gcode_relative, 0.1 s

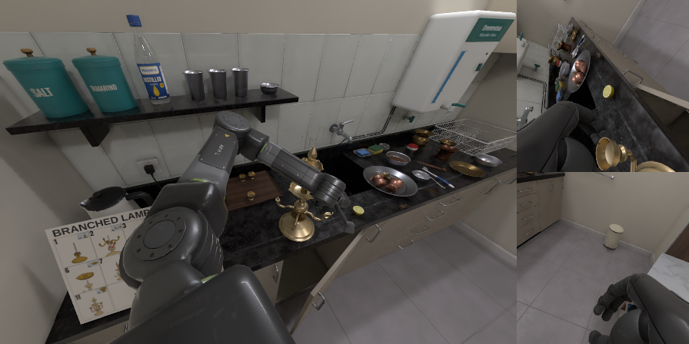R 96 -733 221, 9 32 -94, 96 -27 0, 19, tips 15 30 124, 23 64 125, 7 64 125, -10 40 66, -22 39 59. L 479 280 158, 6 34 -94, -98 22 1, 35, tips 14 -20 124, 24 -69 125, 6 -71 125, -10 -43 56, -22 -42 51. Base. Head 57 38. Camera 36 70 666, 43 66 -61, 84 -54 0

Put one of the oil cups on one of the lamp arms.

T2 G91 G1 X0.0 Y0.0 Z0.0 A0.0 B0.0 C0.0 S35.0
T2 M100 (thumb) 0.0 2.3 0.0
T2 M100 (index) 0.1 -1.9 -0.1
T2 M100 (middle) 0.0 -2.0 -0.1
